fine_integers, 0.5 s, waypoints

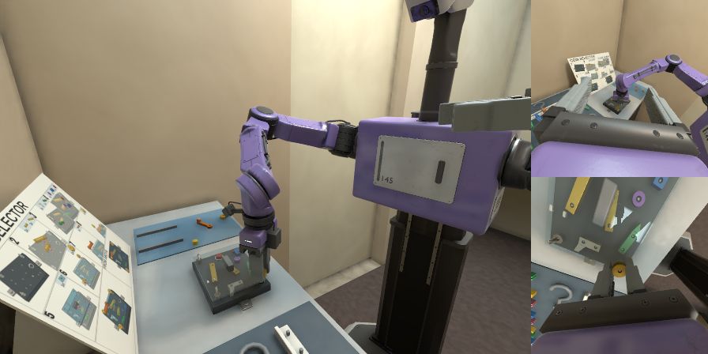R 524 -151 45, 0 0 -100, -91 -42 0, 24. L 445 143 402, 39 -92 -9, -92 -39 -3, 94. Base. Camera 822 231 429, -61 -73 -31, -76 65 -2
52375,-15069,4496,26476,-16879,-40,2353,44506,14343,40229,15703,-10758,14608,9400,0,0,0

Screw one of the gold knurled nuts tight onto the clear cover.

52470,-14833,4568,12473,-28803,-49,47,44517,14531,40130,15700,-10740,14600,9400,7,1,5
